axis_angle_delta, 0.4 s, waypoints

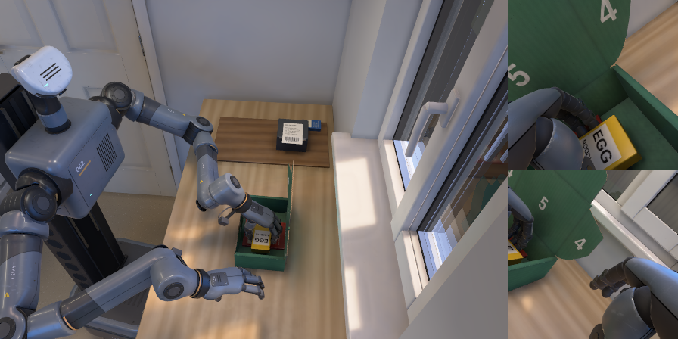R 621 -235 958, 22 11 -97, 86 45 25, 94, tips 17 -8 123, 29 101 125, 6 102 124, -18 102 121. L 633 -6 864, 3 -7 -100, -99 -13 -2, 53, tips 17 -12 124, 27 -82 125, 6 -82 125, -16 -82 121. Base. Camera 766 -642 1896, -16 65 -74, 97 24 0

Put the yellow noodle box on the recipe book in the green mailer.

right position: 0.0 0.0 0.0; gripper: 9.3; thumb: 0.0 0.0 0.1; index: 0.0 0.0 0.0; middle: 0.0 0.0 0.0; ring: 0.0 0.0 0.0
left position: 0.0 0.0 -0.7; rotation: -0.01 -0.05 1.00 0.5; gripper: 3.9; thumb: 0.1 -0.9 -0.1; index: 0.0 0.5 -0.1; middle: 0.0 0.3 0.0; ring: 0.0 0.1 0.0
base: 0.0 0.0 0.0
